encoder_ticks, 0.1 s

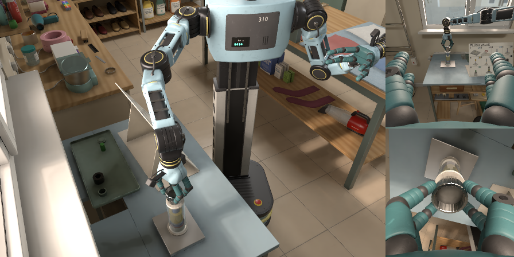R joints 79 32 -85 43 -96 82 -32, 615 -324 211, 0 0 -100, -73 -69 0, 36, tips 18 -26 131, 19 26 131, -19 26 131, -19 -26 131. L joints -11 20 50 130 -59 96 -137, 331 273 450, 40 -92 -7, -92 -40 -2, 112, tips 19 66 131, 19 -66 131, -19 -66 131, -19 66 131. Torso joints 812. Base. Camera 1267 -291 1015, -76 4 -65, 8 100 -3
2945,2409,1082,2536,959,2986,1680,36,18,-26,131,19,26,131,-19,26,131,-19,-26,131,1922,2277,2622,3524,1372,3141,487,112,19,66,131,19,-66,131,-19,-66,131,-19,66,131,812,0,0,2048

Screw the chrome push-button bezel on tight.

2941,2407,1088,2535,950,2988,2108,21,18,-19,129,19,17,129,-19,17,129,-19,-17,129,1923,2277,2622,3524,1371,3140,487,112,19,66,131,19,-66,131,-19,-66,131,-19,66,131,812,0,0,2048
